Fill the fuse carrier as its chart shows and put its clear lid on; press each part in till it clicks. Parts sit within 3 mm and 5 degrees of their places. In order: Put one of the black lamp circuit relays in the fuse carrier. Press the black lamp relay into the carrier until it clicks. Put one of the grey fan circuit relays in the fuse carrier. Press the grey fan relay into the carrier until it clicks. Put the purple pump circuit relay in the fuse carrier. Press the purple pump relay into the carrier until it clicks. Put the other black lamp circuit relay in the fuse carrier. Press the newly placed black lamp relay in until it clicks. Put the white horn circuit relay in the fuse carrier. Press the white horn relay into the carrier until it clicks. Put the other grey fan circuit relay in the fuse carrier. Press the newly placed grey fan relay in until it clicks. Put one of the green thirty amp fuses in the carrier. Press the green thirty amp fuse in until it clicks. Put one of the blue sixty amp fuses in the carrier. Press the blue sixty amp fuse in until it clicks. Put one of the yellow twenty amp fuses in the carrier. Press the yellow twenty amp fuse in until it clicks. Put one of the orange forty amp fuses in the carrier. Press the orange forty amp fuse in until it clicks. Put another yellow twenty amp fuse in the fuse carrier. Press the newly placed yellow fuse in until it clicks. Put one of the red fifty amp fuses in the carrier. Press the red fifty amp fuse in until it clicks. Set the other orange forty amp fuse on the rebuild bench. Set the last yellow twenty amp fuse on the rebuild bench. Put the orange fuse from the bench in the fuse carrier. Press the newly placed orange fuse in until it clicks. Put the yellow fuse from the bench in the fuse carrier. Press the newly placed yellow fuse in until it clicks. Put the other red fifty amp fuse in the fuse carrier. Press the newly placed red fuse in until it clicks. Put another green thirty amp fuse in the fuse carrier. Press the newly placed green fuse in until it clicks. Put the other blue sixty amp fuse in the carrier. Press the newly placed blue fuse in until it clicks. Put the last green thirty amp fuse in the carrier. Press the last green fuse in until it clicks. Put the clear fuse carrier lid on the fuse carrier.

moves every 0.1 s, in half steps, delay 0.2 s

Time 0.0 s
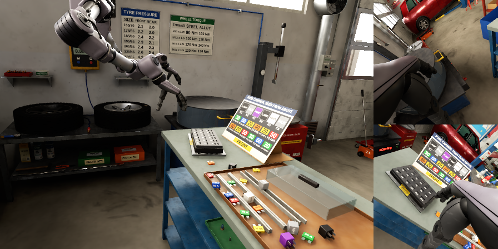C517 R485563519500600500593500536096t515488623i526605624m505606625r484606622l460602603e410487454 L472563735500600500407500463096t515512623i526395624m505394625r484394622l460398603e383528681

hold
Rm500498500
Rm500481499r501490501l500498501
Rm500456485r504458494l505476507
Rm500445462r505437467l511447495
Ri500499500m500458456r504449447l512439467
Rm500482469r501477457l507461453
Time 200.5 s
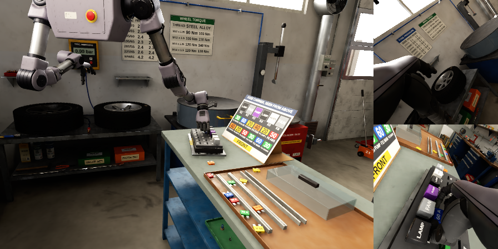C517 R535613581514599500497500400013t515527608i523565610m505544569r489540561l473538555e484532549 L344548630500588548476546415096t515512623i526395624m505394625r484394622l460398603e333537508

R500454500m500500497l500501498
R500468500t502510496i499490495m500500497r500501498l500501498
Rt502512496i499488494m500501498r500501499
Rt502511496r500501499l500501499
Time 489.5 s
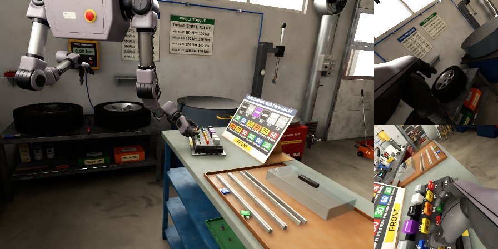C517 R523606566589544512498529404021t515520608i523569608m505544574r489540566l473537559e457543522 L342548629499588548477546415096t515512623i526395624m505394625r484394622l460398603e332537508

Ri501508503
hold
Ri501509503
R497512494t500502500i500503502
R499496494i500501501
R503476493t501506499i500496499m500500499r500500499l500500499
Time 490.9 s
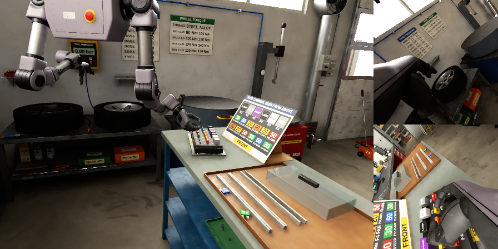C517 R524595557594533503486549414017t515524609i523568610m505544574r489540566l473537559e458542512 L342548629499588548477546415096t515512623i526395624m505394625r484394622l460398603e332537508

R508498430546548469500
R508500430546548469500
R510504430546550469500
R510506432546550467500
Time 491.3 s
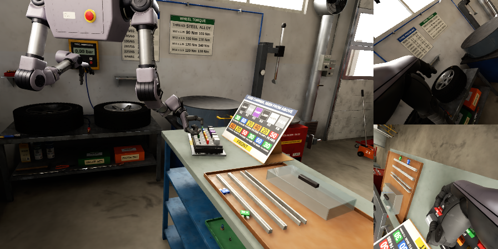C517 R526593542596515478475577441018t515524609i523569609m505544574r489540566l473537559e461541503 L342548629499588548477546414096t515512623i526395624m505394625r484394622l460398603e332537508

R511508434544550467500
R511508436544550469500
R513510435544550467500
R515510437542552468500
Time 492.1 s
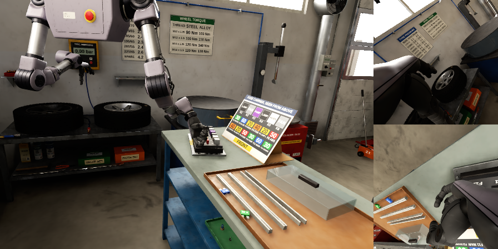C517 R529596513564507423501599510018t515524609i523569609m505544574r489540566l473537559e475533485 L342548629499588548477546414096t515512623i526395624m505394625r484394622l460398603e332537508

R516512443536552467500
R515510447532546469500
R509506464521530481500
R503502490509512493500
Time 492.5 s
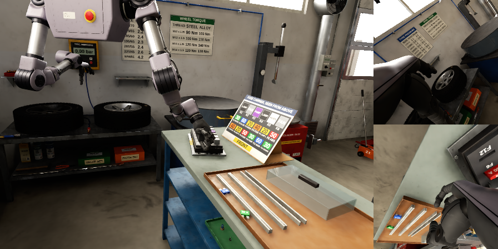C517 R531599501536517408531591529018t515524609i523569609m505544574r489540566l473537559e483526477 L341548629499588548477546414096t515512623i526395624m505394625r484394622l460398603e332537508

hold
R500500502
R501502496502502498500
R507504477512520488500
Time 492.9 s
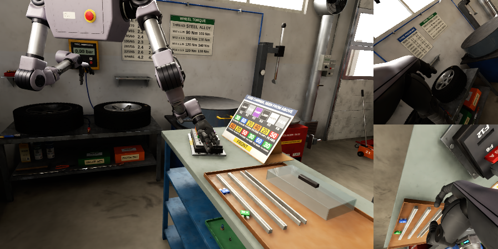C517 R532599498529521407539587531018t515524609i523569609m505544574r489540566l473537559e486523474 L342548629499588548477546414096t515512623i526395624m505394625r484394622l460398603e332537508

R511508454525538474500
R516508441530548467500
R513510439532550467500
R514510443530550467500
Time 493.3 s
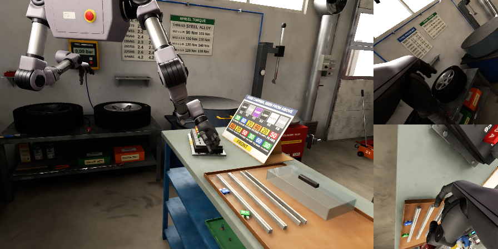C517 R533601492515528405555577532018t515524609i523569609m505544574r489540566l473537559e489519471 L342548629499588548477546414096t515512623i526395624m505394625r484394622l460398603e332537508

R514510443530552467500
R514510443527556466500
R514508441527558466500
R514510443525558466500
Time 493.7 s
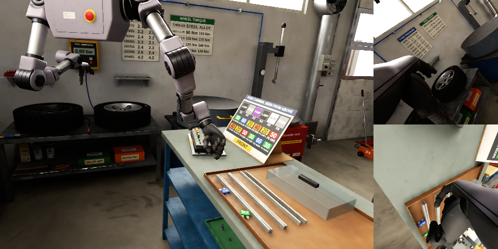C517 R535604480490547412580555521018t515524609i523569609m505544574r489540566l473537559e496509465 L341548629499588548477546414096t515512623i526395624m505394625r484394622l460398603e332537508

R514510443525560466500
R512512444523562464500
R510512444521562465500
R510514446517562465500
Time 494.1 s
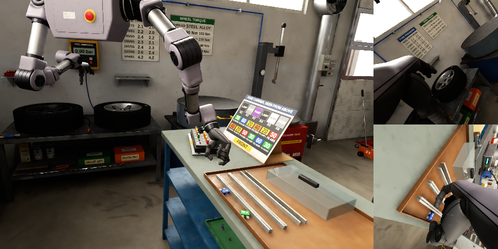C517 R537607469471566431594533491018t515524609i523569609m505544574r489540566l473537559e501501462 L341548629499588548477546414096t515512623i526395624m505394625r484394622l460398603e332537508

R511514448517564465500
R511514448515564463500
R509516448513564464500
R507518450511562464500
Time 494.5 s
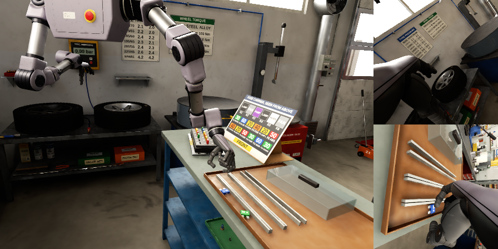C517 R539610459464582456587513453018t515524609i523569609m505544574r489540566l473537559e502497460 L342548629499588548477546414096t515512623i526395624m505394625r484394622l460398603e332537508

R507516452509562464500
R505516453509560464500
R506516455507558467500
R502514461506550471500
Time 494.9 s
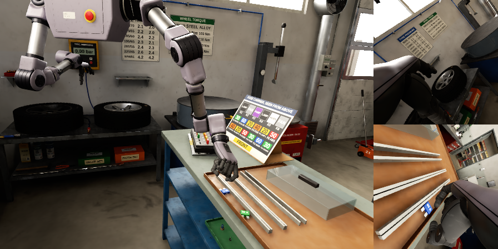C517 R540614449471593478559499420018t515524609i523569609m505544574r489540566l473537559e501498460 L341548629499588548477546414096t515512623i526395624m505394625r484394622l460398603e332537508

R504512471504540475500
R502506484502524486500
hold
hold
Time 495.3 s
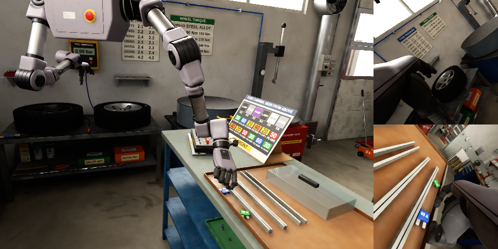C517 R542617443485598489529494405018t515524609i523569609m505544574r489540566l473537559e499501460 L342548629499588548477546414096t515512623i526395624m505394625r484394622l460398603e332537508

R500500500500500500500
R500502498
R500512498500508498500
R500524500500514498500
R498530502500512498500
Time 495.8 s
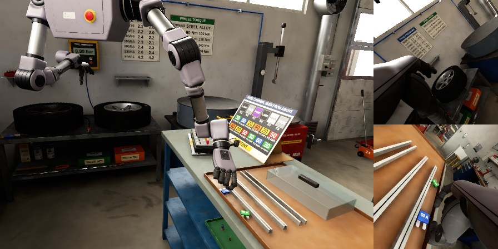C517 R542617442485598489528494404018t515524609i523569609m505544574r489540566l473537559e499501461 L342548629499588548477546414096t515512623i526395624m505394625r484394622l460398603e332537508

R498526500
R498520498
R500516500
R500512500
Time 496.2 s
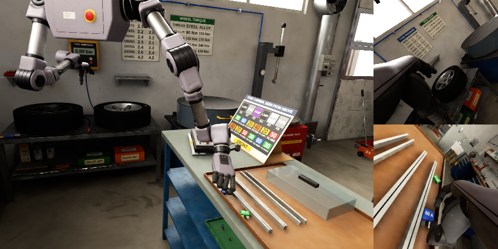C517 R541622442486598490521493402018t515524609i523569609m505544574r489540566l473537559e497508465 L341548629499588548477546414096t515512623i526395624m505394625r484394622l460398603e332537508

R500512500
R498510498500500500500
Rt503499502
R497508496t503498503
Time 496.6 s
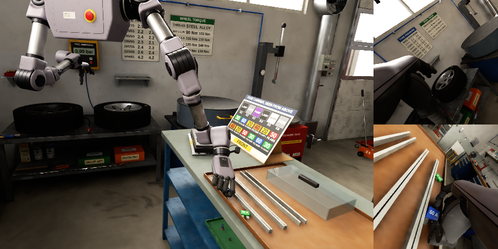C517 R542624443486599491521494402016t514525606i523569609m505544574r489540566l473537559e496510466 L342548629499588548477546415096t515512623i526395624m505394625r484394622l460398603e332537508

hold
Rt504498504
Rt503499504i500499500
Rt502502503i500495500
hold
Ri499495500
Ri500495500
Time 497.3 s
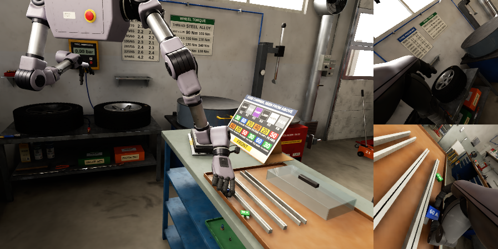C517 R542624443486599491521494402016t514525606i523567609m505544574r489540566l473537559e496510466 L342548629499588548477546414096t515512623i526395624m505394625r484394622l460398603e332537508

Ri500495500
Rt502502503i500500501
Rt502503503i500501500
hold
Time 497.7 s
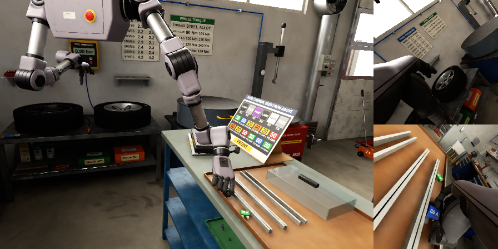C517 R542624443486599491521494402012t513527606i522562610m505544574r489540566l473537559e496510466 L342548629499588548477546415096t515512623i526395624m505394625r484394622l460398603e332537508

Rt502503502
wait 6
Rt503499502i500498499
Rt503502502i500495498m500500498r500500499l500500499
Rt503505501i500493497m500500497r500500497l500500497
Rm500500497
Ri500494497m500500497r500500497
Ri500494497m500500497r500500497l500500498
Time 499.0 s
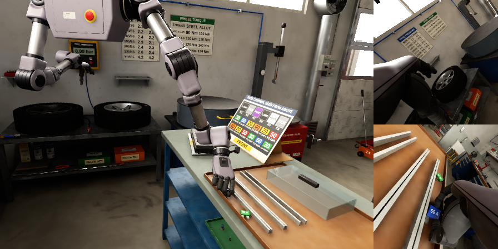C517 R542624443486599491521494402010t513528606i522562609m505544572r489540564l473537557e496510466 L342548629499588548477546415096t515512623i526395624m505394625r484394622l460398603e332537508

R497506494t503502502i500496499m500500497l500500498
R497502494t502502502m500500497r500500497
R497496494
R499486494i500496498m500500498r500501499l500501499
R499474496
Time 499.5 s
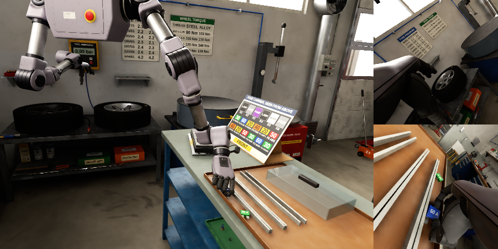C517 R542624443486599491521494402009t514529606i522562610m505544568r489540560l473537554e496510466 L342548629499588548477546415096t515512623i526395624m505394625r484394622l460398603e332537508

R502460498t501506499i500496498l500501500
R500454500t501505499i500497500r500501499l500501499
R500468500t501506498i500497499m500501499
Ri500496499m500501498r500501498
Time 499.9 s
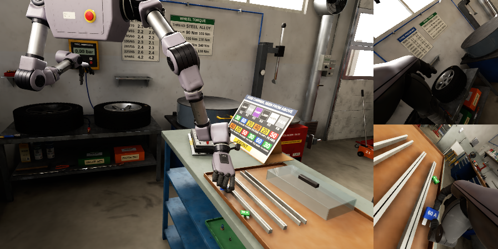C517 R542619442486599490521493402009t515529608i522560609m505544566r488541559l473538554e499504462 L342548629499588548477546414096t515512623i526395624m505394625r484394622l460398603e332537508

Rl500501499
Rt501504498i500498499
R500498502500498500500m500499501r500500501
R502494514498490502500r500499502l500499501
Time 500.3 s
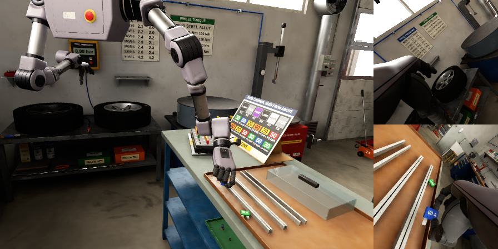C517 R541615442486599490521494402008t515529608i522560609m505545565r488542557l472539553e501499460 L341548629499588548477546415096t515512623i526395624m505394625r484394622l460398603e332537508

R504488528499478504500m500499502
R508484541497470505500
R507482546496466503500
R507482549494464503500
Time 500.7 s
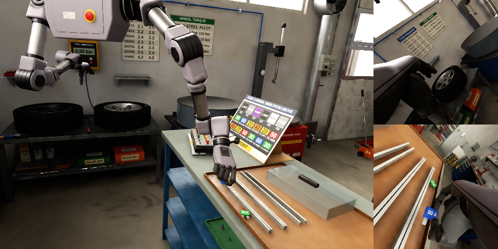C517 R542614445485598489528493404008t515529608i522560609m505544566r488542559l473539553e502497460 L341548629499588548477546414096t515512623i526395624m505394625r484394622l460398603e332537508

R505482550494464503500
R507486551496464501500i500497499
R505488550498464500500t501505498i500496499m500501499r500501499l500501499
R503490550498464502500t501506497m500501498r500501498
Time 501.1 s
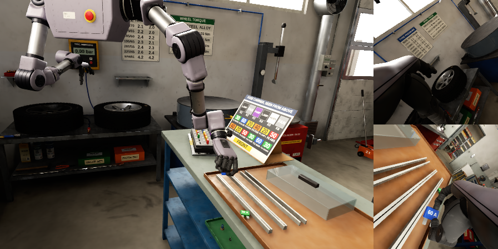C517 R543610454487597481551491415008t515529608i522560609m505544566r488541559l473539553e503495459 L342548629499588548477546414096t515512623i526395624m505394625r484394622l460398603e332537508

R502490552500464502500t501507497i500495498l500501498
R502492554502462500500t501506497m500501498r500501498
R502496554504462499500t501505498i500496499
R502498552504464499500t501506497
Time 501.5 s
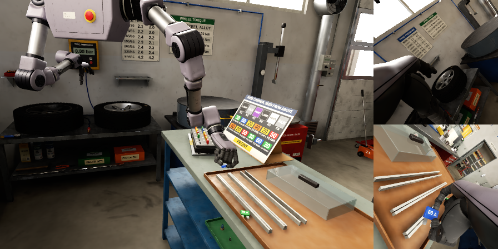C517 R545607465491597477571490431008t514530608i522560610m505545565r488542557l472540552e502495458 L342548629499588548477546414096t515512623i526395624m505394625r484394622l460398603e332537508

R500500555504464499500t501505498m500500499
R498502553504464501500t501504498m500499500r500499500
R497504551504464501500t501505498
R498504553506462501500t501504498
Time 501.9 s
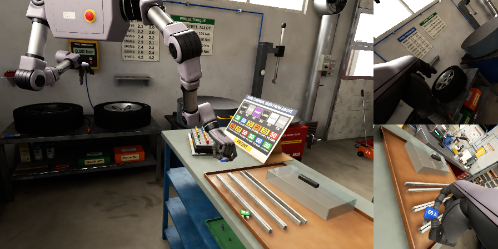C517 R545607476497597477587491451009t514530608i522561610m505545563r488543556l472540551e500496457 L342548629499588548477546414096t515512623i526395624m505394625r484394622l460398603e332537508

R496508553506462499500t501503499i500497498m500500501r500500501l500500501
R493512551504464499500t501504498i500496498
R493516551504464499500t501505498
R493520551504464501500t501504498i500497499
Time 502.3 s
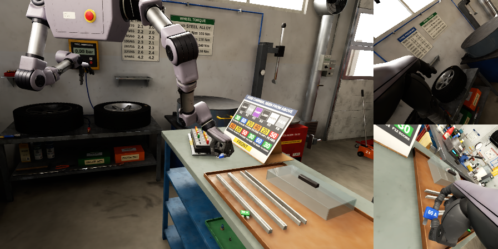C517 R545608487502598480597493476008t514530608i522560610m505544564r488542556l472540551e497498457 L342548629499588548477546414096t515512623i526395624m505394625r484394622l460398603e332537508

R493522551504464499500
R493522548502466500500
R492522542502470500500t501505498i500496498
R496532527502482500500t501506498i500495498m500500499r500500499
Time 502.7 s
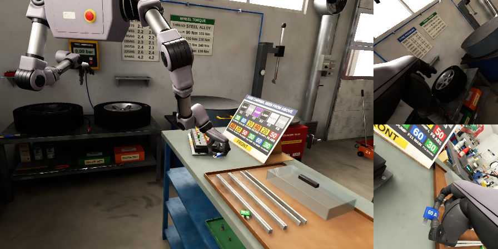C517 R543611498507598483600493501008t514530608i522560610m505545564r488543557l472540552e493503458 L342548629499588548477546414096t515512623i526395624m505394625r484394622l460398603e332537508

R499544510t501505498i500496498
R500546502t501503499i500498499m500499500r500499500
R500540498500500500500t501504498i500497499m500500501r500500501
R500530498t501505498
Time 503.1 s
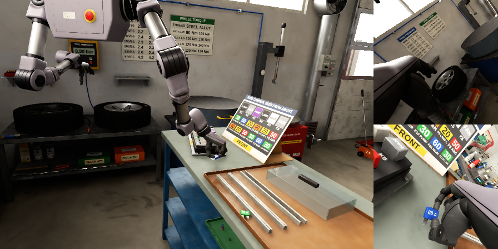C517 R543618504509598485599493515008t514530608i522560610m505545564r488543557l472540552e489510461 L342548629499588548477546414096t515512623i526395624m505394625r484394622l460398603e332537508

R500522500t501503499i500498499m500500501r500500501l500499501
Ri500497499m500500501
Rr500499501
R500504500t502504500i500495498
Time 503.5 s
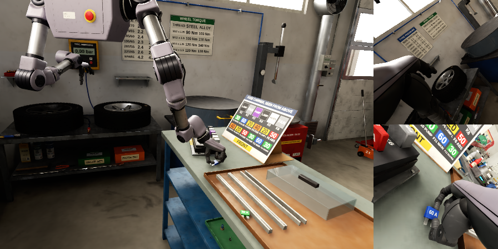C517 R543625503509598485599493515008t514530607i522561610m505544565r488542558l472540552e486516465 L342548629499588548477546414096t515512623i526395624m505394625r484394622l460398603e332537508

hold
Rt501503500i500496499
Rt500501500i500499500
Rt500499500i500501500
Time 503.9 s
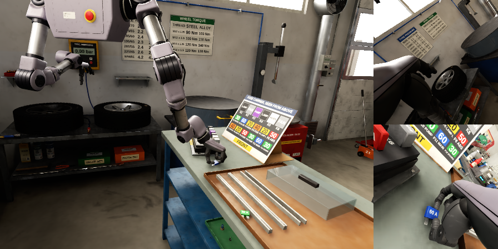C517 R543625503509598485599493515008t514530607i522561610m505544565r488541558l473539553e486516465 L342548629499588548477546414096t515512623i526395624m505394625r484394622l460398603e332537508

hold
Rt500498500i500501499
Ri500501500
Rt500496501i500503500
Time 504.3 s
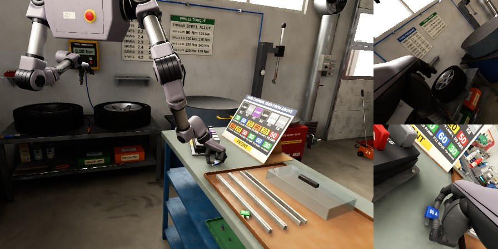C517 R543625503509598485599493515009t513529606i522562611m505544565r488541558l473539553e486516465 L342548629499588548477546414096t515512623i526395624m505394625r484394622l460398603e332537508

Rt501492502i501508500m500499503r500500502l500499502
Rt502490502i501509500m500499505r500499505l500499504
Rt502494501i501506499m500500506r500499505l500499505
Rm500500505r500499505
